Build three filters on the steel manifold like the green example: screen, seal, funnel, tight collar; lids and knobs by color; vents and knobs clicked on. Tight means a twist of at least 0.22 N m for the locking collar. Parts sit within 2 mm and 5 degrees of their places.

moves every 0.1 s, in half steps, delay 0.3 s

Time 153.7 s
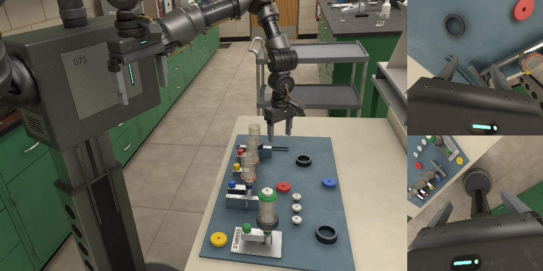C527 R462564428500600500438500421110e426484375 L557655529500600501414501450073e545532558

hold
hold
R500496500 L500496500
R500482500e500484500 L498482500e500482498
R498468500e500468500 L498468500e502468498
R498464500e502462500 L500464498e502462496
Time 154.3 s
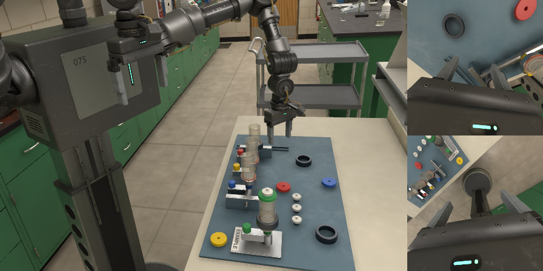C527 R461564428500600500438500421110e426484375 L557656529500600501414501450073e545533558

R498476500e502474500 L500474500e502474498
L500488500
hold
hold
hold
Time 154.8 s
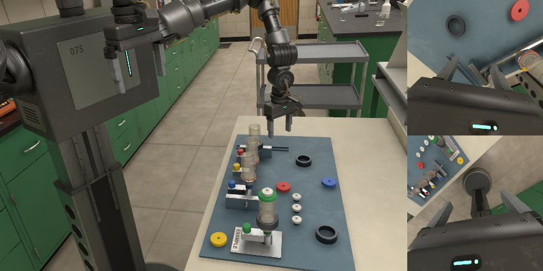C527 R461557428500600500438500421110e426478375 L557650529501600501413501450073e545526557

hold
L506502498500490500500
L516506498500480500500
L532510497498464500500
L544514495498452500500
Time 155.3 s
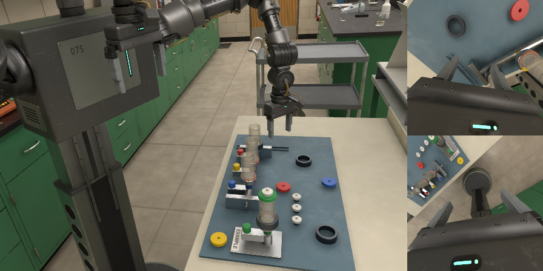C527 R461557428500600500438500421110e426478375 L557650529500600501414501449073e545526558

L544520497498450500500
L536522497500458500500
L522522496500474500500e515502456
L510516496500488500500e519482428
L504506500e513482442
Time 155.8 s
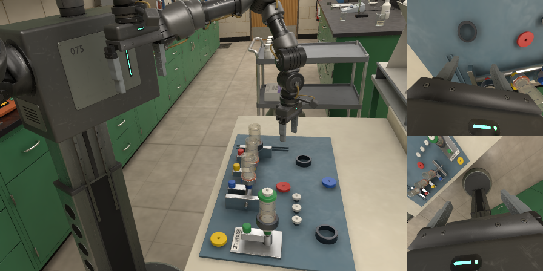C527 R461557428500600500438500421110e426478375 L566654529500600500437500422073e547530556

Le504490478
hold
hold
hold
hold
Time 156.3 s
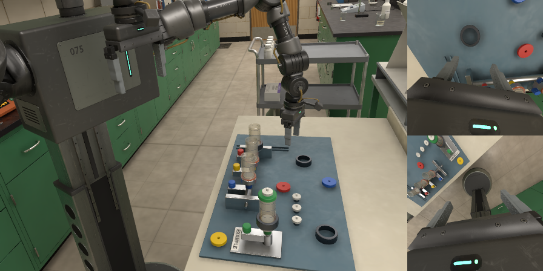C527 R461557427500600500438500421110e426478375 L569656528500600500444500417073e550529544

L500502498
R498510496e500510500 L498510498e500510500
R498526498e500526500 L498524500e500524500
R500536500e500538500 L500536502e500536502
R502534502e498536502 L502536500e500534502
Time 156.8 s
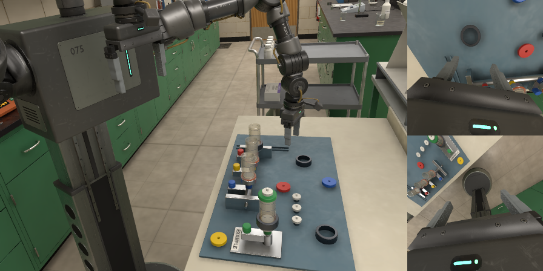C527 R461557428500600500438500421110e426478375 L569657528500600500444500417073e550529545

R502522500e498522502 L502522500
R500508500e500508500
hold
hold
R498500500 L498500500
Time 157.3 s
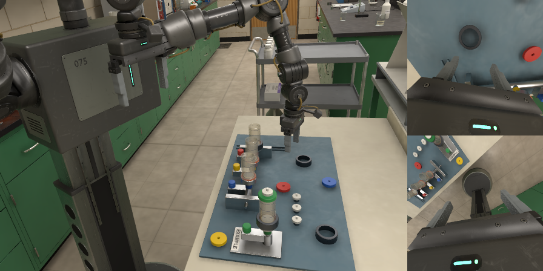C527 R462565428500600500438500421110e426485375 L569664528500600500444500417073e550536545

hold
L500498500
L500488500
L498472500
L498448500
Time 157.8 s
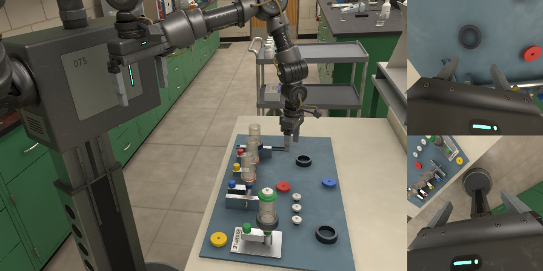C527 R461564428500600500438500421110e426485375 L569664528500600500444500417073e550536545

L500430500
L500416498
L498412498
L500412500
L500420502
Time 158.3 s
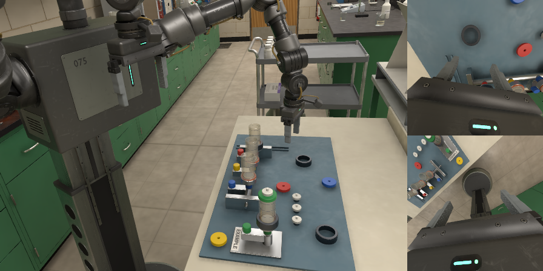C527 R461564428500600500438500421110e426485375 L569652528500600500444500417073e547528547

L500432500
L500446500
L500464500
L500478498
L500492500
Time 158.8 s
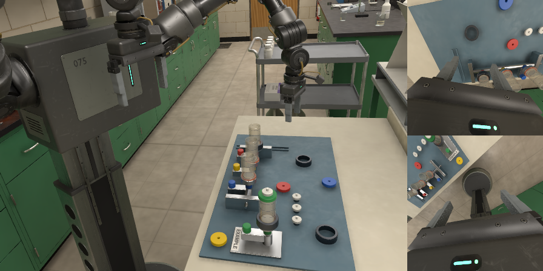C527 R461564428500600500438500421110e426485375 L568632528500600500444500417073e539512552

hold
hold
hold
hold
L500498500500498500500
L502496504500498498500
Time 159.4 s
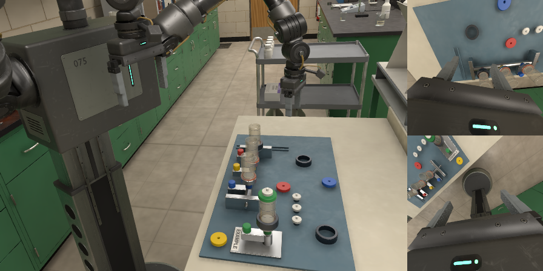C527 R461564428500600500438500421110e426485375 L569628528500600500444500417073e537508553

L504494510500496498500
L506492518500492498500
L511488526500490496500
L513486534500488494500
L513484540498484494500
L511484546498482494500
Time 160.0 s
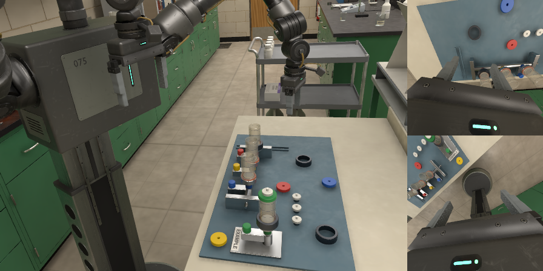C527 R461564428500600500438500421110e426485375 L570626531501600500448501415073e536508554

L509486552498480494500
L509488556498478494500
L505490558498474494500e471510557
L501492560496474496500e469516561
L497498560494472496500e467522563
